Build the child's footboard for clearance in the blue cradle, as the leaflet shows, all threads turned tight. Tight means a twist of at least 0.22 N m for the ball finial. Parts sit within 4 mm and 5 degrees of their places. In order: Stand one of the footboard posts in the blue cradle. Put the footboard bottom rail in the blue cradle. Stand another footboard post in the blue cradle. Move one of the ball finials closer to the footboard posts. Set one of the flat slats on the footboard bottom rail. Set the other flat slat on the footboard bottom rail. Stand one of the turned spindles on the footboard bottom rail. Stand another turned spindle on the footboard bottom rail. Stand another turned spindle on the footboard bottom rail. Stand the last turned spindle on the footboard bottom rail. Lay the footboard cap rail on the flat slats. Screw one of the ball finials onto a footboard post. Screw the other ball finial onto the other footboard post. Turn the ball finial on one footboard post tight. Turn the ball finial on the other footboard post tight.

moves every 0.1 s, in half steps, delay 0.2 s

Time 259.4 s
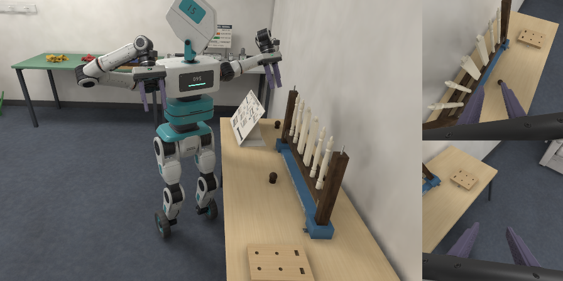C530 R449618508521587455410500457066e365594545 L587617590528587459418499442041e596594676

R498500500 L498500500 B505500516
R494500501 L496498498
hold
hold
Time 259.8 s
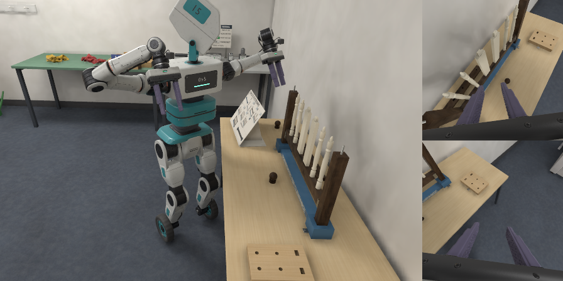C530 R463618504525587457414500449066e379594531 L593617598532587462424499435041e593594686

hold
L502502500
hold
R500500500
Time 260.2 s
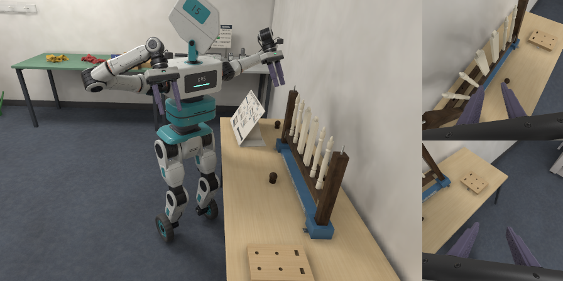C530 R462618504525587457414500449066e378595531 L592617597532587462424499435041e593594686

hold
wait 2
R500508500e500508500 L500508500e500508500
R500522500e500522500 L500522500e500522500
R500534500e500536500 L500534500e500534500
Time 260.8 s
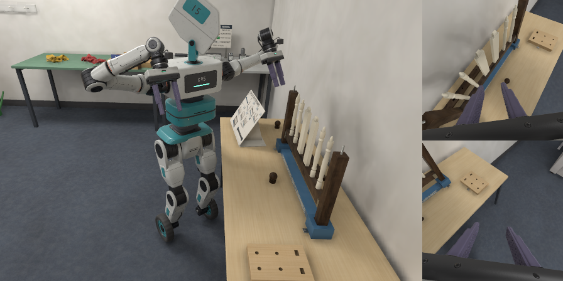C530 R462618504525586457414500449066e378595531 L592617597532587462424500435041e593594686

R500536500e500536500 L500536500e500536500
R500526500e500528500 L500526500e500528498
hold
hold
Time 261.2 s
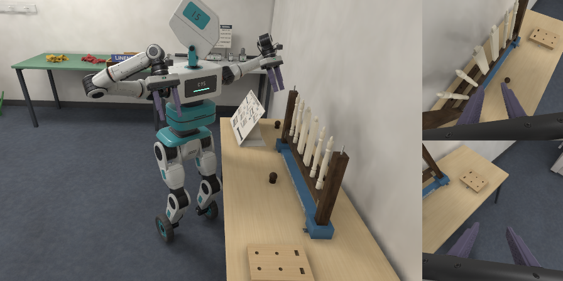C530 R462625504525587457414500449066e378601531 L592625597532587462424500435041e593600686

R500500500
L500502500
hold
L502500500500500500530
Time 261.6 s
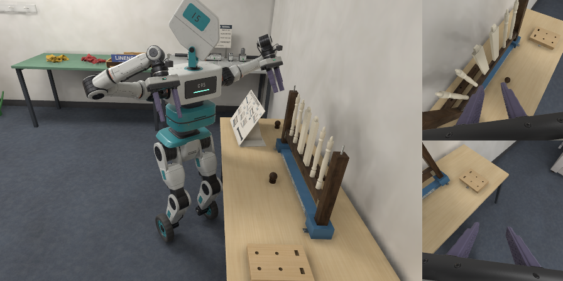C530 R462626504525586457414500449066e378603531 L592625597532587462424500435041e593602686

L513498505
L527496511500502502500
L550494521500504504500
L569492529500504504500
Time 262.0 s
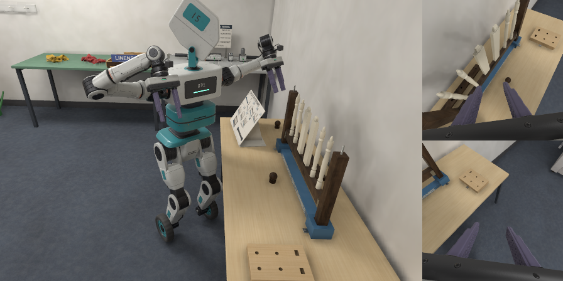C530 R462626504525587457414500449066e378603531 L594625598532587462423499436062e593602686

L580492534500506502500
L586494536500506502500
L588496539500506504500
L591500543500506504500
